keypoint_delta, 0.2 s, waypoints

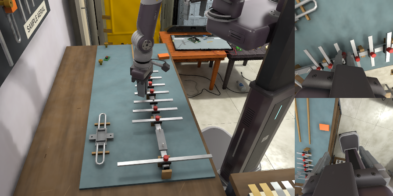R 246 407 1188, 0 100 0, 85 0 53, 94. L -9 569 745, 0 100 1, 40 -1 92, 15. Base. Camera 667, 1 63 78, 100 -2 0

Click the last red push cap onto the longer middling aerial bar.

R500500500500499500500500500 L545500488496500486508500514 B500500499
